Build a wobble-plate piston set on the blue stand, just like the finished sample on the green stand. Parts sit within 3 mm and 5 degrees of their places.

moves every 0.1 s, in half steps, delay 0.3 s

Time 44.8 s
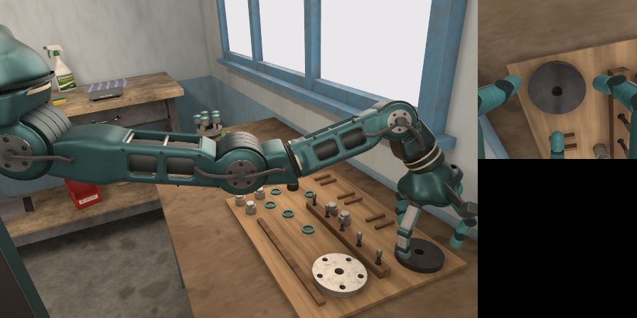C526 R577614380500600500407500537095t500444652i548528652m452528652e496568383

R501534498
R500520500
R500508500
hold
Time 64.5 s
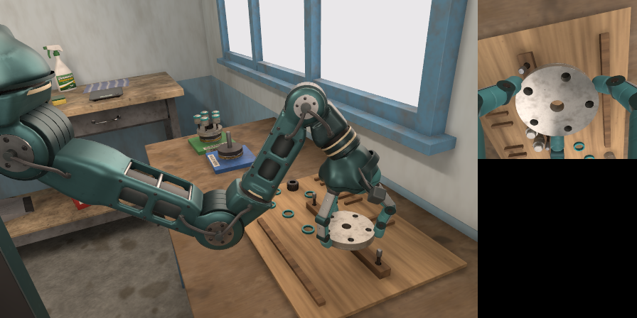C526 R542601381500600500406500535091t500446652i547527653m454527652e484595384

R494478610500486500500
R487484610501486498500
R482486609501486498500
R478490608502486501500
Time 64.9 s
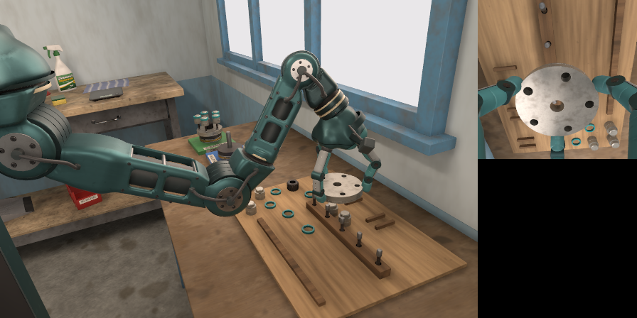C526 R543593404499600500403499526091t500446652i547527653m454527652e486587398

R472492606502486501500
R468496605500486500500
R464498606501486498500
R458498605501488498500
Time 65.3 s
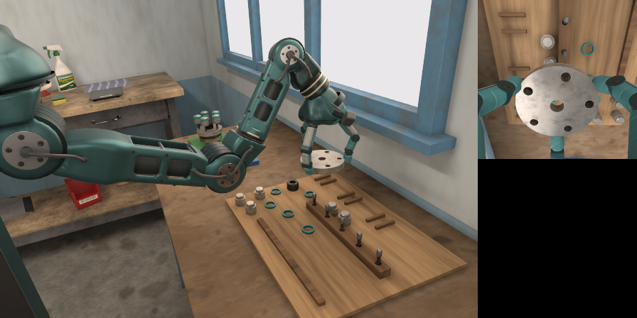C526 R540590428500600500401500515091t500446652i547527653m454527652e483582412

R453500601500486500500
R449500598502486501500
R444502595502486501500
R440504594500486500500
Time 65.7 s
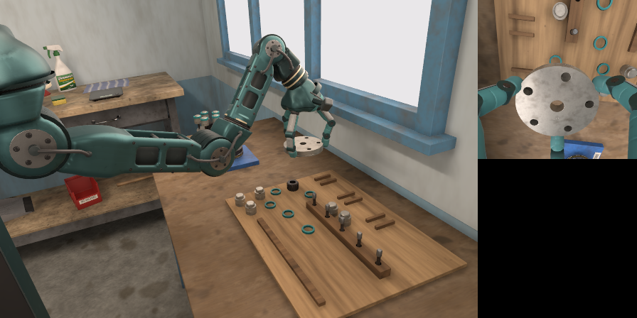C526 R532590451500600500400500505091t500446652i547527653m454527652e477579425

R436504593500486500500
R433504588502486501500
R430504585502486501500
R427504582500484500500i477488496
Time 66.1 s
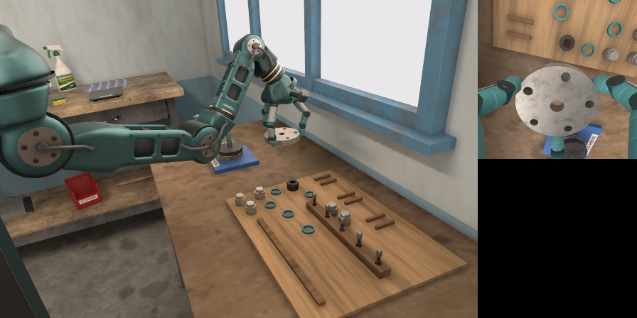C526 R521591473500600500400500495091t500446652i547527653m454527652e469577436

R421504579500484500500i477488496
R418504576502484499500i477488496
R420504570502484501500i477489496
R424502563500486500500i477489496
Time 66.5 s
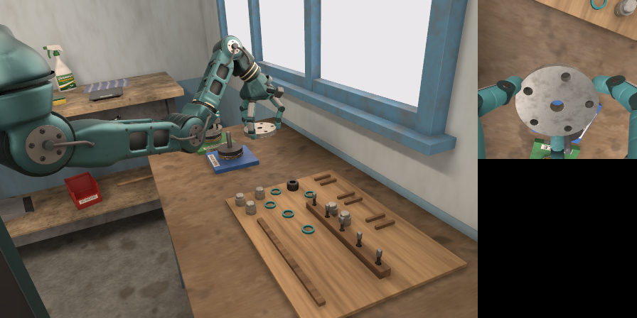C526 R506593492500600499401500483091t500446652i547527653m454527652e459574445

R435502549500488500500i477489496
R452504535502490501500i477489496
R473504518502494501500i477489496
R490502506i477489496
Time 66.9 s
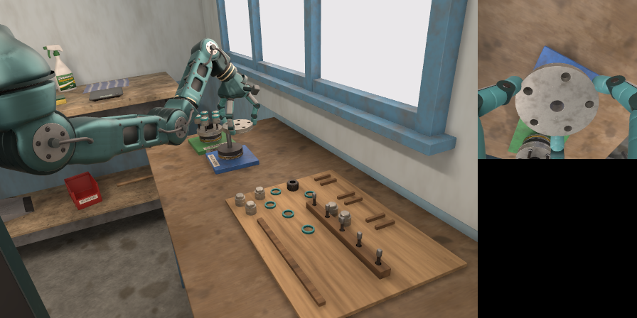C526 R489594508500600499404500472091t500446652i547527652m454527652e448571452

Ri477489496
Ri477489496
Ri477489496
R499502498i477489496
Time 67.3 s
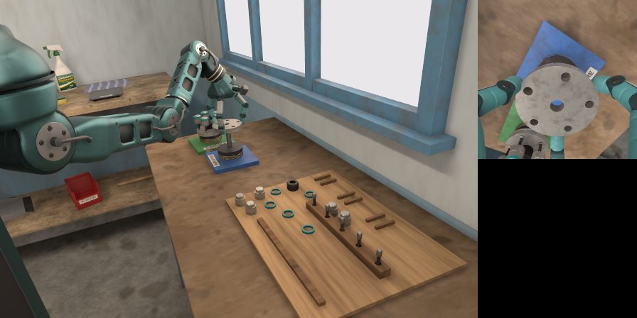C526 R482595513500600500405500468091t500446652i547527652m454527652e444571454

R499510498500498500500i477489496
R501516498i477489496
R500516500i477489496
R500522500i477489496
R499536498i477489496
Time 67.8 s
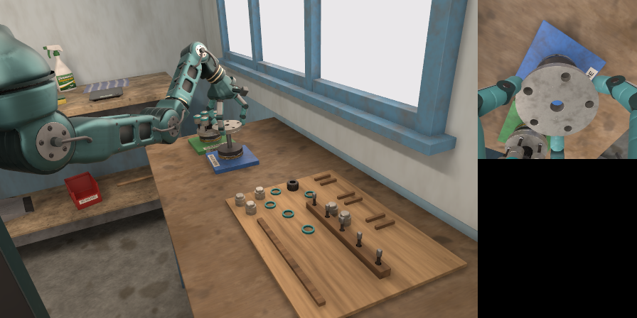C526 R482596513500600500406500467091t500446652i547527652m454527652e444572454

R499548498i477489496
R500552500i477489496
R500542500i477489496
R500526500i477489496m523486495
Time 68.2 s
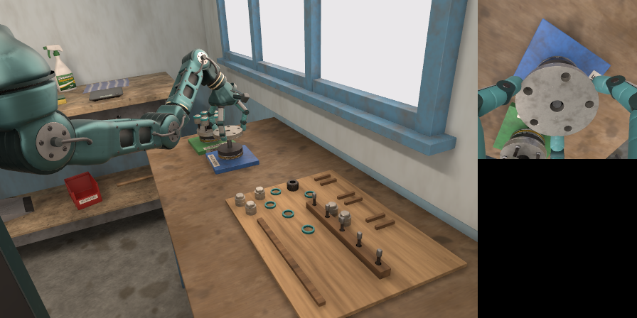C526 R482602513500600500406500467091t500446652i547527652m454527652e444575453

R498510499i477489496
R499502498i477489496
Ri477489496
R500498500i477489496m522486495
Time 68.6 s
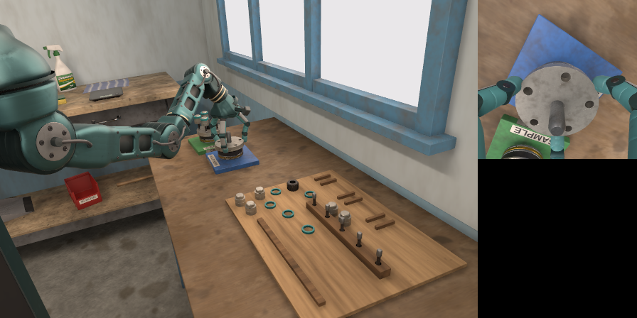C526 R482612513500600500406500467091t500446652i547527652m454527652e443581451

Ri477489496m522486495
Ri477489496m522486495
Rt500508499i488495499m511493499
Rt500501500i500500501m500500501
